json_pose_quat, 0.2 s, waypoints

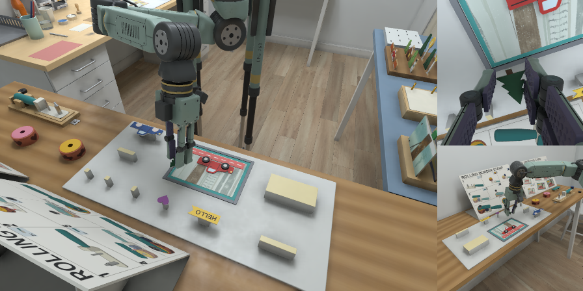R 702 -120 72, 27 -6 -96, 64 76 13, 31. Base. Camera 1110 -30 496, -72 1 -69, 0 100 2
{"arm": {"position": [0.702, -0.120, 0.072], "rotation": [0.139, 0.347, 0.927, 0.021], "gripper": 0.031}, "base": [0.000, 0.000, 0.000]}

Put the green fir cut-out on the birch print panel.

{"arm": {"position": [0.683, -0.086, 0.064], "rotation": [0.180, 0.341, 0.922, 0.035], "gripper": 0.026}}
